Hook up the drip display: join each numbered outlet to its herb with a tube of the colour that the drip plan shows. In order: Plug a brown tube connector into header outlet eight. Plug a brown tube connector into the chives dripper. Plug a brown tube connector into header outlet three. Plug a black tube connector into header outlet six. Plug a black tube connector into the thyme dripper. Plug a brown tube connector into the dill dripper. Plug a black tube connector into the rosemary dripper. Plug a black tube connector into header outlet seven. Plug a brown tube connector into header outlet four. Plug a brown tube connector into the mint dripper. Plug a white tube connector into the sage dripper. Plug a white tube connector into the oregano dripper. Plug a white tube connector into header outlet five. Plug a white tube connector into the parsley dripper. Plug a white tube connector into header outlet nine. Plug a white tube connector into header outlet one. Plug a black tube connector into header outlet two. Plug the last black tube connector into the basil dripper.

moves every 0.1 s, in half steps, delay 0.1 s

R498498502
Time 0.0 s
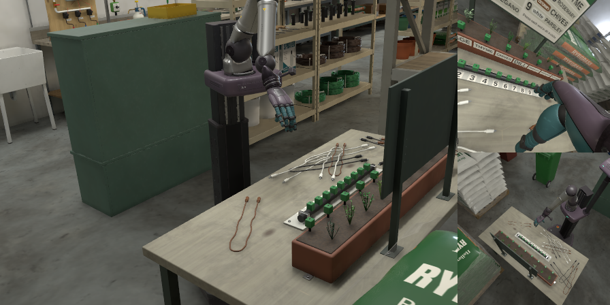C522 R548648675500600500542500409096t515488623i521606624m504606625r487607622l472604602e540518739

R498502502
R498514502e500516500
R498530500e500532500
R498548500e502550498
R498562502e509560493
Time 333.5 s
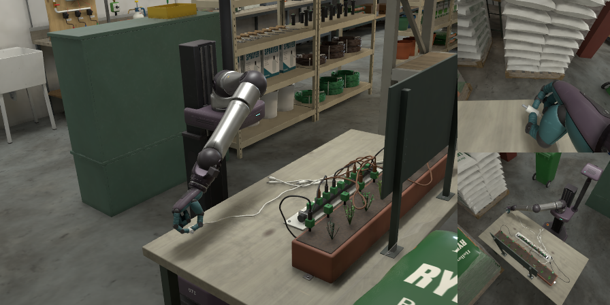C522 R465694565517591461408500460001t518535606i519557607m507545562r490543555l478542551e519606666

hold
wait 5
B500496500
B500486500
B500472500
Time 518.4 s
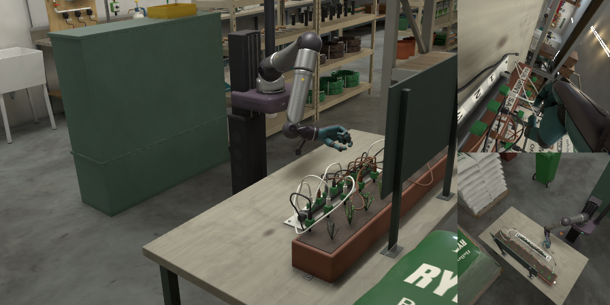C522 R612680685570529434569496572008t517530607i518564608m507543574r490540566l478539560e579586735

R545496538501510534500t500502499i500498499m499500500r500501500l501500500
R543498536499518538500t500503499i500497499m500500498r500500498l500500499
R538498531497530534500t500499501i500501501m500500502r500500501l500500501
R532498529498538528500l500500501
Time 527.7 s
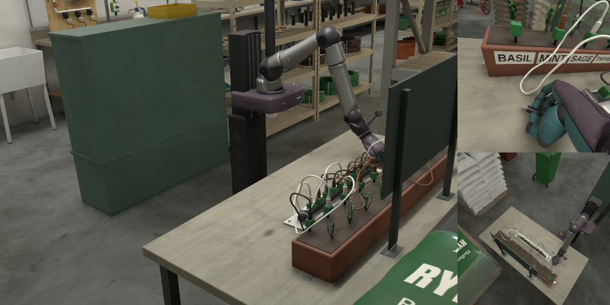C522 R659711718541591511527500404000t518536606i519557608m507544564r490541557l478541552e601583752

R502410500500480500500m500501499r500502499l500501499
R504406500500466500500
R506412499500456500500
R504420498502450500500
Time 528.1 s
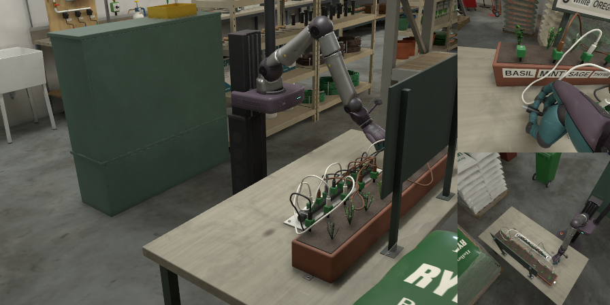C522 R660697719539591516538500408000t518536606i519557608m507545562r490543556l478542551e594574753

R504426498502448500500
R504428496500448498500
R504428496498448498500
R504430496498450500500
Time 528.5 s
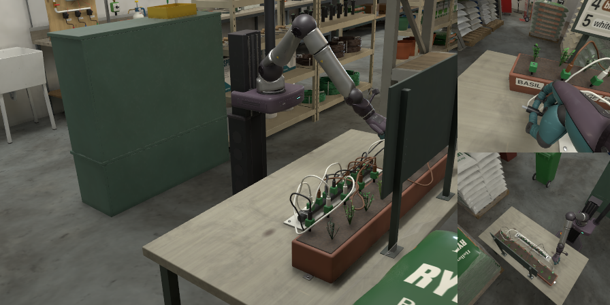C522 R661685719532591527563500422000t518536606i519557608m507545562r490543556l478542551e575570744

R506430497494452505500
R506434497487454509500
R508440499479458514500
R510446501473462516500
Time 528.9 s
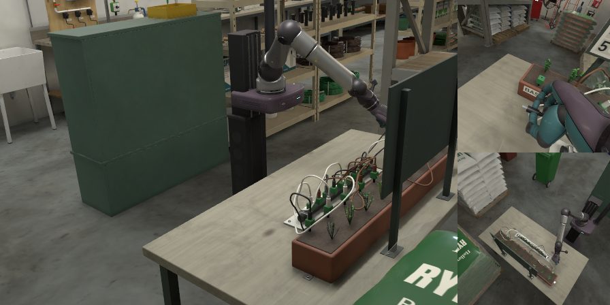C522 R662675719521593530581500442000t518536606i519557608m507545562r490543556l478542551e560574736

R512450503468464517500
R514454503467464515500
R516456503467466515500
R520458504465466513500
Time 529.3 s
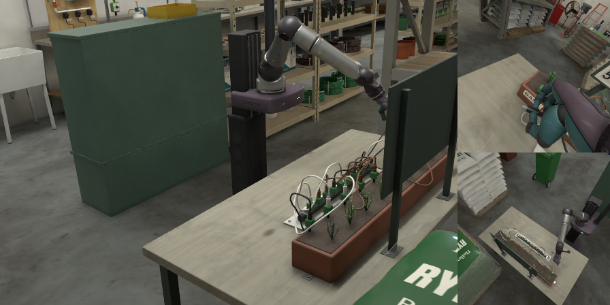C522 R663667718507598516592500460000t518536606i519557608m507545562r490543556l478542551e560570739

R522458504463466511500
R524460506463466511500
R528462504463468509500
R528464504461468507500
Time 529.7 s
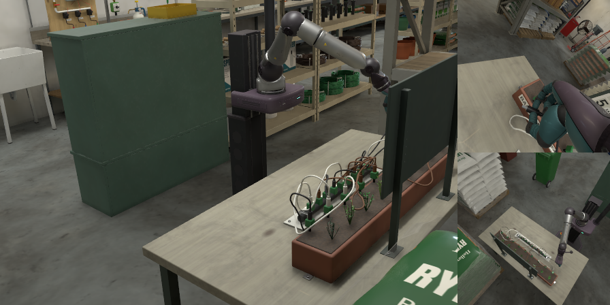C522 R667661718499600496598500478000t518536606i519557608m507545562r490543556l478542551e564566743

R530466504461468505500
R532466503462466503500
R532470499462466501500
R533472495462466499500
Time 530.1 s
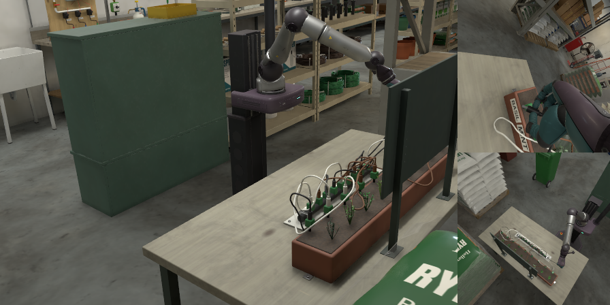C522 R672655717499597475600500497000t518536606i519557608m507545562r490543556l478542551e568563747

R531476489460468497500
R532480483460468495500
R528486478460466493500
R528490474462466493500t502516491i504484488
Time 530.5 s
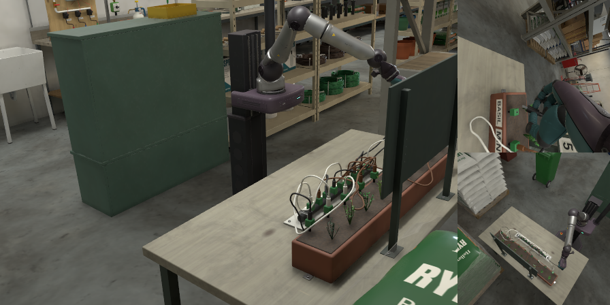C522 R678651714507589455599500515000t518536606i519557608m507545562r490543556l478542551e571562750

R523494468463466491500
R521498466463468489500
R519504463463470485500
R519512465463472485500
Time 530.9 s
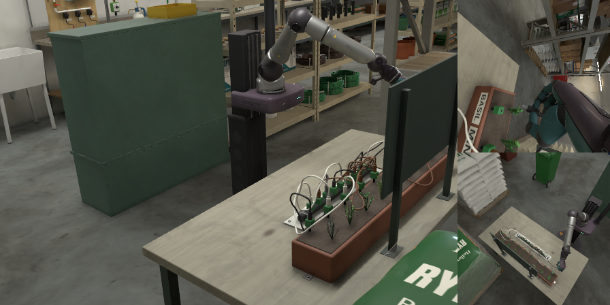C522 R683650708521577440594501533000t518536606i518557607m507545562r490543556l478542551e572564748

R517520469463476485500
R514520473465480483500
R514524477465486483500
R510534479464492479500
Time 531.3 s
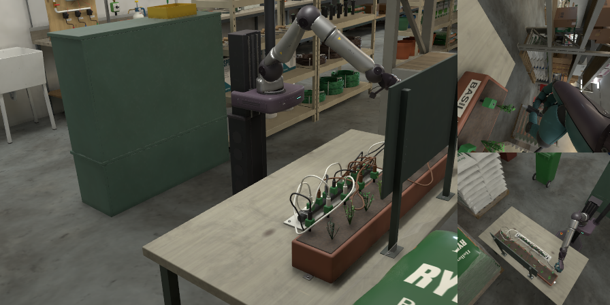C522 R687654703537560429589500546000t518536606i518557607m507545562r490543556l478542551e585563758

R508550479462496479500
R501560482469500483500
R499560488479502490500
R496556496
